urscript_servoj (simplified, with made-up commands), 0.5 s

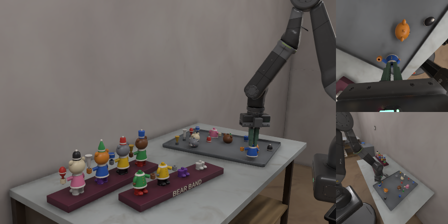R joints 4 33 115 0 32 59, 399 -92 73, 0 0 -100, -89 -45 0, 7. Torso joints 441. Base. Camera 254 1192 458, 37 -91 -21, -93 -38 2
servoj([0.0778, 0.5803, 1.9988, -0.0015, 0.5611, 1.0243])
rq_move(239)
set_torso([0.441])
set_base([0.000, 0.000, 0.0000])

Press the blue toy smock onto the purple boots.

servoj([-0.1178, 0.5515, 1.9039, -0.0062, 0.6847, 0.3710])
rq_move(255)
set_base([0.000, 0.000, -0.0002])
